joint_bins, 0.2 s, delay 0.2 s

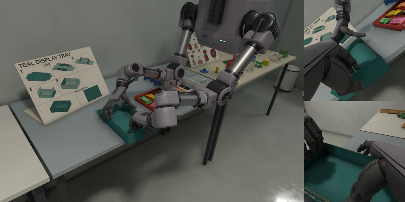R joints 18 -10 91 26 -71 -1, 576 -68 806, -5 55 -83, 98 19 7, 96, tips 15 -36 108, 28 123 111, 5 128 110, -18 125 109, -45 125 81. L joints 36 -2 69 53 -98 -78, 570 90 811, 0 -29 -96, 1 96 -29, 26, tips 15 -26 125, 22 -66 126, 5 -66 125, -13 -67 121, -32 -68 110. Torso joints 408. Base. Camera 1008 700 1378, -54 -69 -49, -81 59 6

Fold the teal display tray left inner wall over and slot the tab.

128 128 128 128 128 128 255 128 128 128 128 128 128 128 128 128 128 128 128 128 128 128 129 127 124 126 128 124 67 128 128 128 128 128 128 128 128 128 128 128 128 128 128 128 128 128 128 128
